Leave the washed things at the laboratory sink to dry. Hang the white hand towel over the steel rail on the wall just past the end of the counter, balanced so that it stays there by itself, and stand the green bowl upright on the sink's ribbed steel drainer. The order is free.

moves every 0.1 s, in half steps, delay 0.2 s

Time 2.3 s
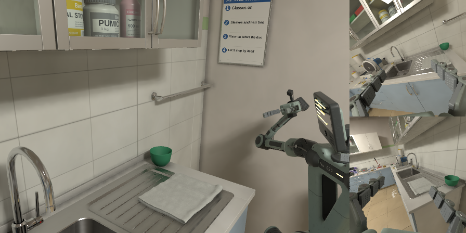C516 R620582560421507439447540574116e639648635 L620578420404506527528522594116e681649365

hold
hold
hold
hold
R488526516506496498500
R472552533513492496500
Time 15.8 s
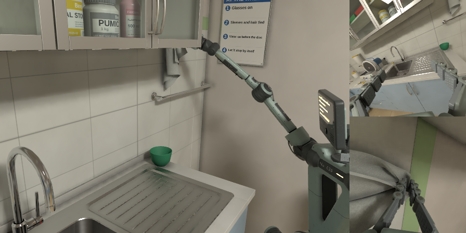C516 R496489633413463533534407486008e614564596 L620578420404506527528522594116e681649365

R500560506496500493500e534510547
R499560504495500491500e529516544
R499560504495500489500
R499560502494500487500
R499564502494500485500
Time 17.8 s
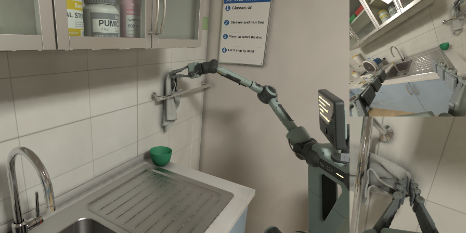C516 R496551634413528540475404512008e627570613 L620578420404506527528522594116e681649365

R549518468494502485500
R553516465492502486500
R554518464492504486500
R553522465494504487500
R551530467495502489500e525506516
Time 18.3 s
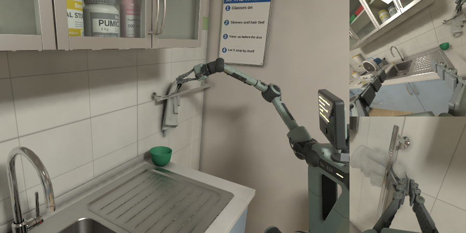C516 R508556627419542540463409519008e633568615 L620578420404506527528522594116e681649365

R546538471495502489500e522512519
R541546474495504491500
R535550476496504495500
R530558481497504497500
R521560486
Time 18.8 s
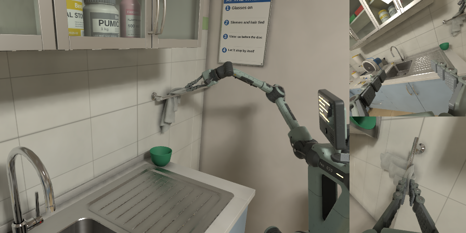C516 R521566618423549541456413523008e641569619 L620578420404506527528522594116e681649365

R511560493499500498500
R502556499501500502500
R495554504501498504500
R489552507504498505500
R484550509504498507500e494542524
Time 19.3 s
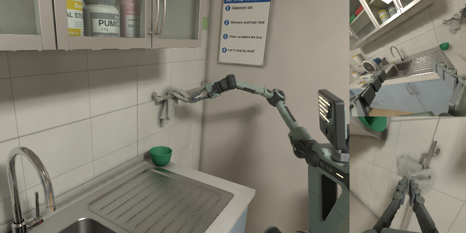C516 R525582616423548542458412524008e645576626 L620578420404506527528522594116e681649365

R482546509505496509500
R479544514505496509500
R476538517505496509500
R473532516504496507500
R472526518504496507500
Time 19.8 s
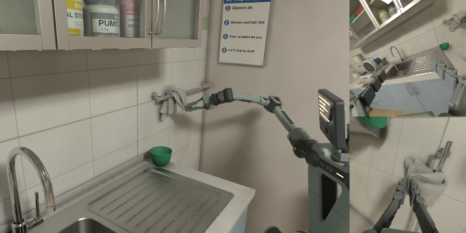C516 R520595619418540541464408519008e644587632 L620578420404506527528522594116e681649365

R474524518504498507500
R481520514504498505500
R491510507501498504500
hold
hold
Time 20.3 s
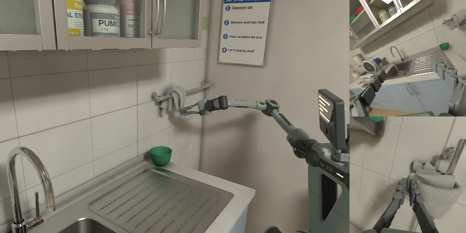C516 R513601623415534540469406515008e641594634 L620578420404506527528522594116e681649365

hold
R499500498500500500522
hold
R500500500
hold
hold
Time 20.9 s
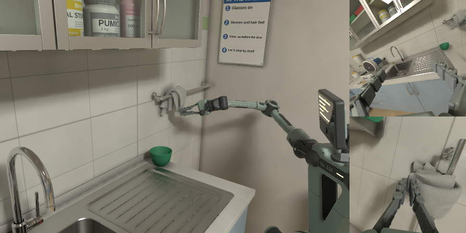C516 R513601623415534540470406515008e641594634 L620578420404506527528522594116e681649365

hold
hold
hold
R505496496
R518492491
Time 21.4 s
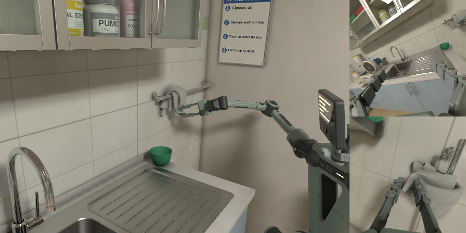C516 R513601623415534540470406515030e641595634 L620578420404506527528522594116e681649365

R531488485
R535486484
R537484484
R542482480
R546482477
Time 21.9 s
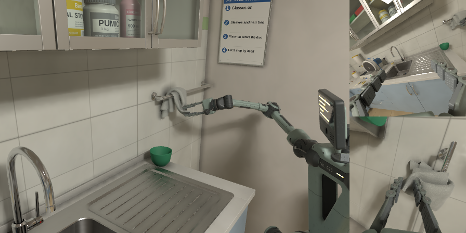C516 R520598620415534540470406515030e644597636 L620578420404506527528522594116e681649365

R546482479
R539486483
R520494490
hold
hold
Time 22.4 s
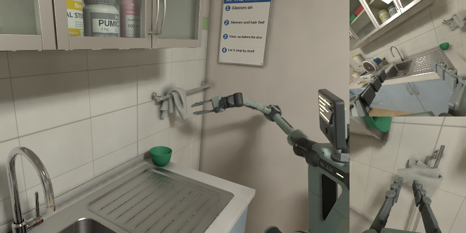C516 R531594615415533540470406515030e648602638 L620578420404506527528522594116e681649365

hold
hold
hold
hold
hold
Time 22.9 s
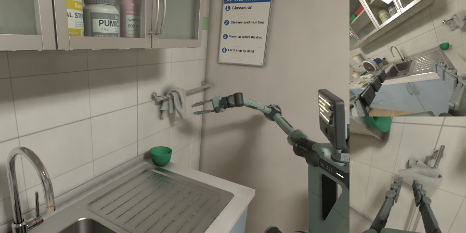C516 R531594615415534540470406515030e648602638 L620578420404506527528522594116e681649365

hold
hold
hold
hold
hold
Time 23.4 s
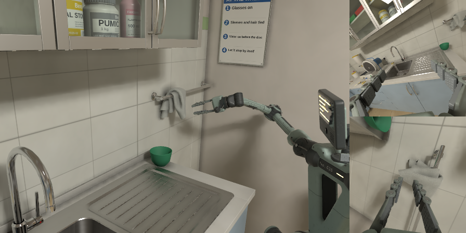C516 R531594615415534540470406515030e648602638 L620578420404506527528522594116e681649365

hold
hold
hold
hold
hold
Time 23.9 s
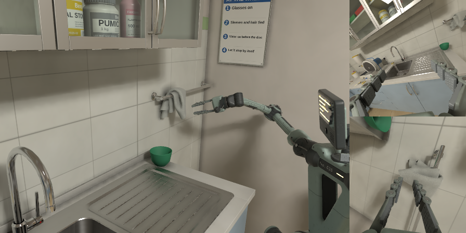C516 R531594615415534540470406515030e648602638 L620578420404506527528522594116e681649365

hold
hold
hold
hold
hold
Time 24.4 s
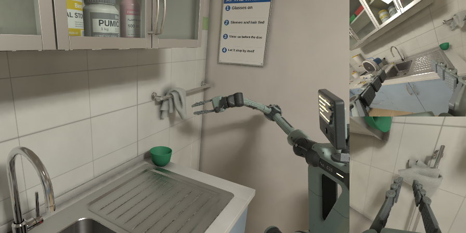C516 R531594615415534540470406515030e648602638 L620578420404506527528522594116e681649365

R510526497496504499500
R521556494489508499500
R526576491484510500500e503550510
R528584488481512499500e524506506
R529588486479514500500e521492500
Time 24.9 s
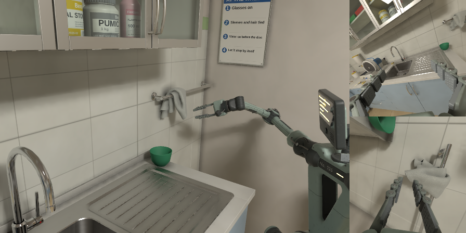C516 R534600614416536541470407519030e647608639 L621578420404506527528522594116e681649365

R521590480477516498503e498508501
R503578472472518497500e450562499
R487560468470518498504e403624487
R472540466472518497500e376656464
R460522461472518497500e370628442
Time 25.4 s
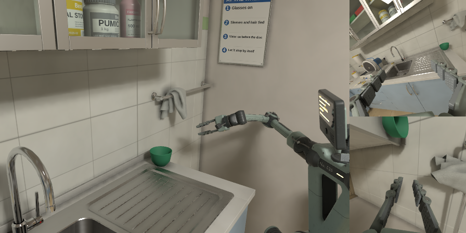C516 R538624608423546543475415545030e646614640 L621578420404506527528522594116e681649365

R449508452473518499500e377578430
R442502448473518499500e392536430
R438500447473518499504e408504436
R438500449473518499500e422484443
R438500447471518500500e434476448
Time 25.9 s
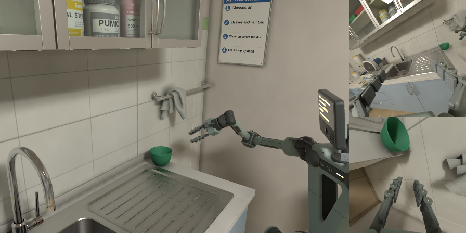C516 R526628596431559542483431570035e615641625 L620578420404506527528522594116e681649365

R438500447469518500500e443470451
R438500449471518500503e449468452
R438500449471518502500e453466451
R438500447469518502500e461462455
R438500449469518500500e464460454
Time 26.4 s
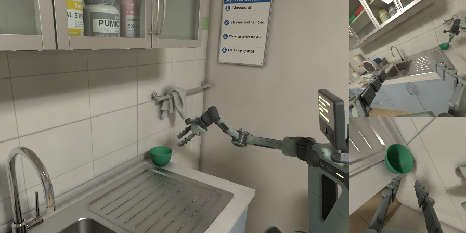C516 R508628581440571536497453588041e596634610 L620578420404506527528522594116e681649365

R441502452471516500504e469460457
R447502457475514501500e475466461
R457500466480512501500e482478464
R468502476484508502500
R480504487490504503500
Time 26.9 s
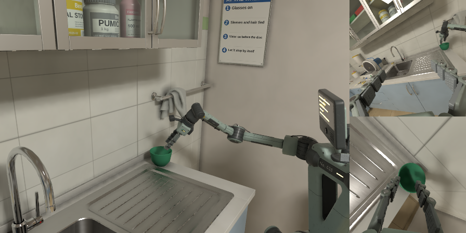C516 R493628568446580527512476596045e586623596 L620578420404506527528522594116e681649365

R491502496494502502500
hold
R500500500
hold
R505508496
R515522486501496502500
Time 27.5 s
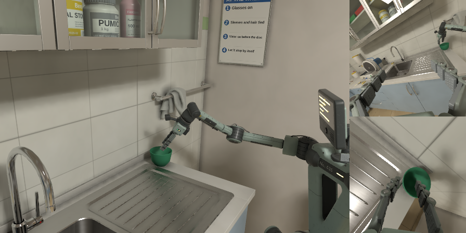C516 R489628565446581523516483597045e584622592 L620578420404506527528522594116e681649365

R512534484
R493540498
R477542508
R475538509
R479532508
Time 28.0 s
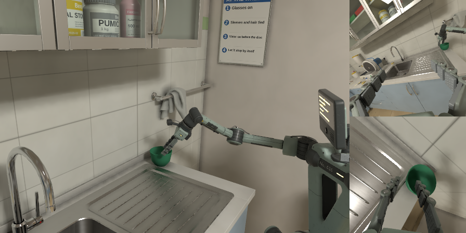C516 R490635563445580522514482597045e585626594 L621578420404506527528522594116e681649365

R479530508
R480528510
R481526507
R487518506
hold
